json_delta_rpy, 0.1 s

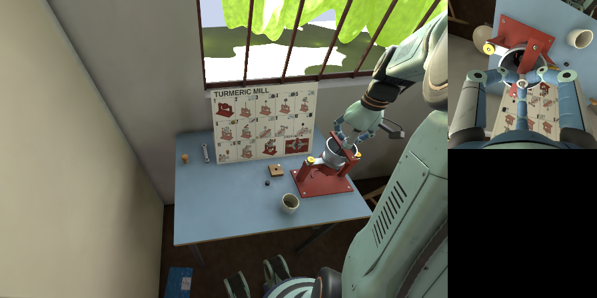R 296 -322 215, -1 0 -100, 39 92 -1, 13, tips 0 -15 132, 13 7 132, -12 6 132. Base. Camera 49 183 676, 60 -23 -77, -35 -94 0

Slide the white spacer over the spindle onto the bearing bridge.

{"arm": {"position": {"x": -0.1, "y": 0.0, "z": -1.3}, "grip": 0.00}}
